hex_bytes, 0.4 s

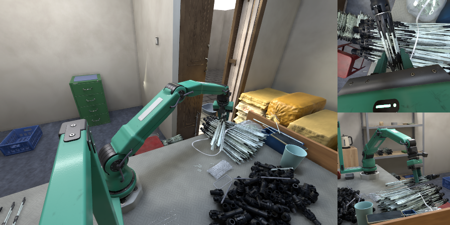R 354 469 804, 27 94 20, 87 -15 -48, 36. Camera 615, 0 47 88, 100 0 0

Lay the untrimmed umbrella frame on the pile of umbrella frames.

8497E28267ED81049DC3C
